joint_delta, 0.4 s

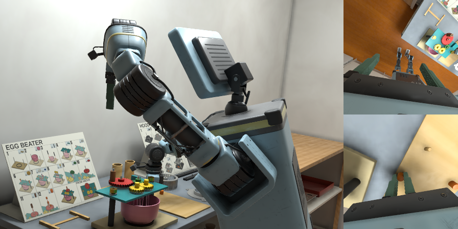R joints 108 67 -115 100 85 -65 14, 445 -416 845, 0 0 -100, 35 -94 0, 17. L joints 152 31 -90 87 -52 112 -116, 407 161 1332, 0 0 -100, 0 -100 0, 110. Torso joints 463. Base. Camera -104 1510 1544, 24 -96 -16, -96 -26 9

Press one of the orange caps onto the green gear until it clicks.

R541523529534518435502483 B500500500
